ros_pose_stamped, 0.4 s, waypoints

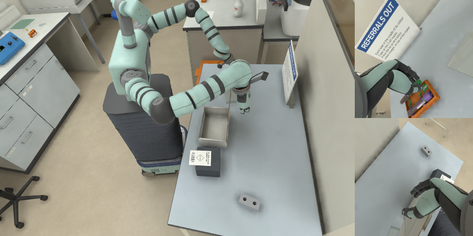R 557 -356 1086, 39 57 -72, -24 -69 -68, 40, tips 12 13 105, 18 65 106, 3 66 105. L 607 66 854, 0 3 -100, -96 27 1, 11, tips 13 -28 105, 18 -51 106, 3 -51 106. Base. Camera 356 -933 1762, -11 62 -78, 99 -2 -16
right_pose: {position: {x: 0.5575, y: -0.3560, z: 1.0861}, orientation: {x: -0.908, y: 0.188, z: -0.142, w: 0.346}}
right_gripper: {position: 0.0398}
right_thumb: {thumb_x: 0.0125, thumb_y: 0.0132, thumb_z: 0.1046}
right_index: {index_x: 0.0176, index_y: 0.0654, index_z: 0.1056}
right_middle: {middle_x: 0.0033, middle_y: 0.0658, middle_z: 0.1055}
left_pose: {position: {x: 0.6065, y: 0.0657, z: 0.8543}, orientation: {x: -0.605, y: 0.796, z: 0.011, w: 0.009}}
left_gripper: {position: 0.0111}
left_thumb: {thumb_x: 0.0130, thumb_y: -0.0276, thumb_z: 0.1051}
left_index: {index_x: 0.0182, index_y: -0.0513, index_z: 0.1057}
left_middle: {middle_x: 0.0035, middle_y: -0.0512, middle_z: 0.1057}
base: {forward: 0.0000, left: 0.0000, turn_left: 0.000}

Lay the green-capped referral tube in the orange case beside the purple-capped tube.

right_pose: {position: {x: 0.5570, y: -0.3560, z: 1.0863}, orientation: {x: -0.908, y: 0.187, z: -0.142, w: 0.346}}
right_gripper: {position: 0.0400}
right_thumb: {thumb_x: 0.0126, thumb_y: 0.0126, thumb_z: 0.1046}
right_index: {index_x: 0.0175, index_y: 0.0655, index_z: 0.1056}
right_middle: {middle_x: 0.0034, middle_y: 0.0662, middle_z: 0.1054}
left_pose: {position: {x: 0.6111, y: 0.0678, z: 0.8479}, orientation: {x: -0.603, y: 0.797, z: 0.012, w: 0.019}}
left_gripper: {position: 0.0000}
left_thumb: {thumb_x: 0.0135, thumb_y: -0.0395, thumb_z: 0.1013}
left_index: {index_x: 0.0176, index_y: -0.0441, index_z: 0.1035}
left_middle: {middle_x: 0.0037, middle_y: -0.0473, middle_z: 0.1044}
base: {forward: -0.0001, left: 0.0002, turn_left: 0.000}
